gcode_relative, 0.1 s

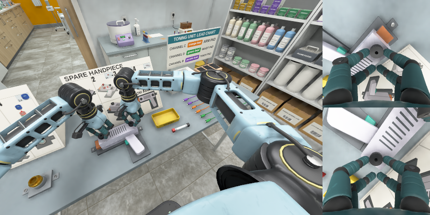R 506 -98 76, -5 6 -100, 78 62 0, 25, tips 19 -21 131, 19 21 131, -19 8 127, -19 -8 127. L 506 39 78, 5 -5 -100, 72 70 0, 25, tips 18 21 131, 19 -20 131, -19 -8 127, -19 8 127. Base. Camera 125 -40 535, 61 -34 -72, -49 -87 0

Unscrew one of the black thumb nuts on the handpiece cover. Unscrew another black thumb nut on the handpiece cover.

T1 G91 G1 X-4.3 Y-1.5 Z-0.1 A0.1 B0.3 C-12.5 S32.5
T1 M100 (thumb) 0.0 1.8 0.0
T1 M100 (index) 0.0 -1.1 -0.1
T1 M100 (middle) 0.0 2.1 0.9
T1 M100 (ring) 0.0 -3.0 0.8
T2 G91 G1 X-3.4 Y-1.5 Z0.1 A-0.4 B0.2 C-12.0 S30.0
